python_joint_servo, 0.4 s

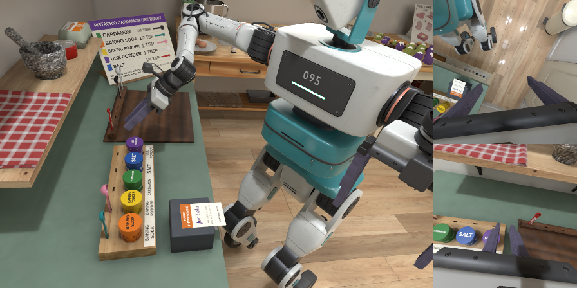R joints 105 86 -123 136 -145 75 92, 435 -420 136, 57 -33 -75, -50 -86 0, 27. L joints 117 66 -84 116 -65 112 -125, 348 301 331, 0 0 -100, 0 100 0, 128. Torso joints 292. Base. Camera 757 314 684, -56 -56 -62, -76 64 11
right.servo_j([1.841, 1.498, -2.146, 2.375, -2.524, 1.308, 1.612])
right.gripper.move(0.027)
left.servo_j([2.043, 1.155, -1.464, 2.021, -1.138, 1.957, -2.178])
left.gripper.move(0.128)
torso.move(0.292)
base.move(0.000, 0.000, 0.000)

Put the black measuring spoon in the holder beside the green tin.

right.servo_j([1.808, 1.907, -2.040, 2.347, -2.467, 1.122, 1.212])
left.servo_j([2.043, 1.154, -1.465, 2.022, -1.139, 1.957, -2.177])
